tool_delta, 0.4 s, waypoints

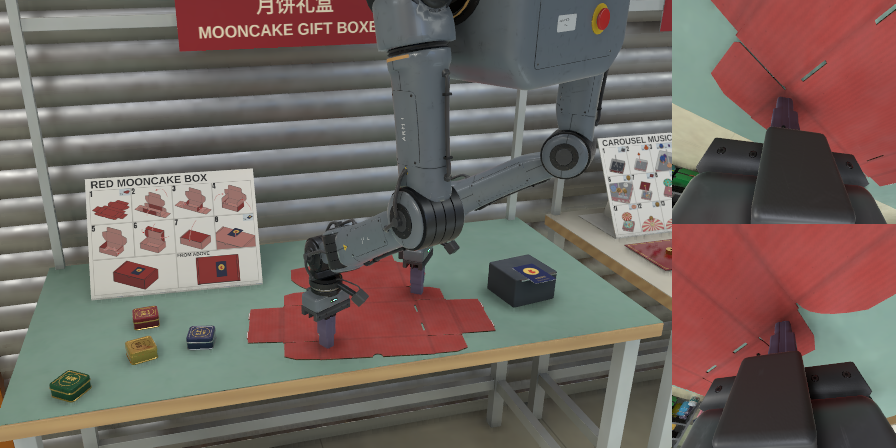R 192 760 1453, 0 100 0, 40 0 92, 0. L -28 760 1218, 0 100 0, 74 0 68, 0. Base. Camera 775, 0 37 93, 100 1 0

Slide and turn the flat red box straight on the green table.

R512503503500500484500 L454507503500500484501 B500500500
